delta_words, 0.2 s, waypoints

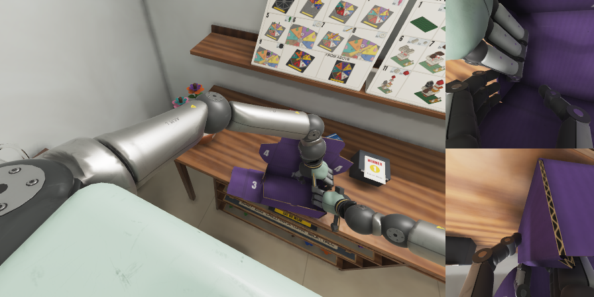R 401 702 282, 9 77 63, -100 5 8, 3, tips 0 -4 142, 23 21 147, 0 17 146, -23 13 145. L 361 669 317, 38 92 -6, -88 38 27, 61, tips 0 40 145, 23 -40 146, 0 -39 146, -23 -38 146. Base. Camera 1501, 0 81 58, 100 0 0

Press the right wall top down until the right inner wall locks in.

R left 1 up 2 away 1 tipaway 0 close 3t500520487i500484495m500487495r500491496 L left 2 down 14 tipaway 1 tipleft 1 close 2t500499499i500507502m500502502r500500500 B500500500
